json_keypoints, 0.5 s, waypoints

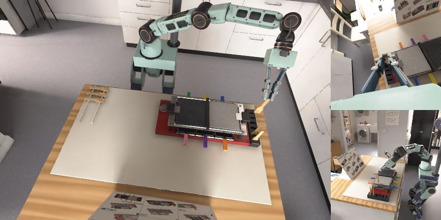R 482 577 290, 65 -4 -76, -6 -100 0, 13. Base. Camera 1040 194 892, -57 -4 -82, -13 99 4
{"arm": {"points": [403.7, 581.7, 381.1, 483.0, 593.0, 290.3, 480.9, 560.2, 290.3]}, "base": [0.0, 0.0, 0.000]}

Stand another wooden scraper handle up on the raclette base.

{"arm": {"points": [399.7, 612.2, 294.1, 483.9, 625.7, 208.6, 483.8, 598.7, 208.5]}}
